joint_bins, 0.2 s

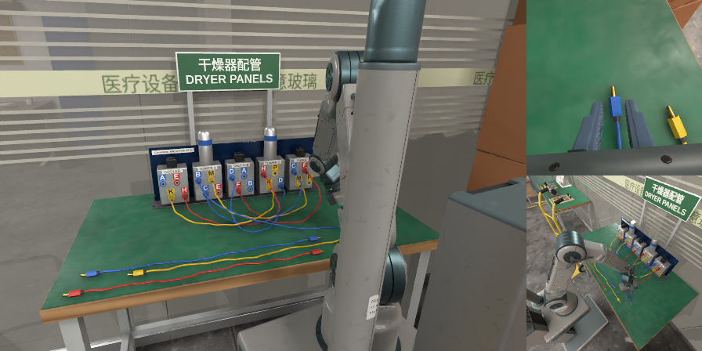R joints 20 25 -3 118 -42 46 123, 416 -270 42, -20 -46 -87, -91 41 0, 24. Torso joints 434. Camera -305 373 535, 85 -38 -36, -41 -91 1

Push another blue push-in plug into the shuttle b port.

126 133 125 132 120 117 132 55 128
